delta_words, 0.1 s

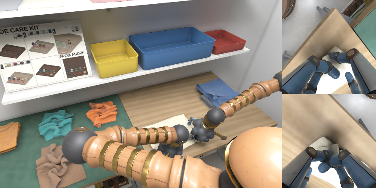R 334 893 680, -8 95 30, -96 0 -28, 0, tips 0 -1 172, -21 0 142, -1 17 179, -90 0 179. L 140 894 573, -10 95 29, -94 0 -34, 13, tips 0 15 176, -21 0 142, 0 -18 178, -85 0 179. Base. Camera 920, 0 64 77, 100 -1 0

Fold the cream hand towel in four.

R right 0t500506496i500500501m502486492r500500500 L open 11t500512501i500500501m500499500r499500500 B500500500
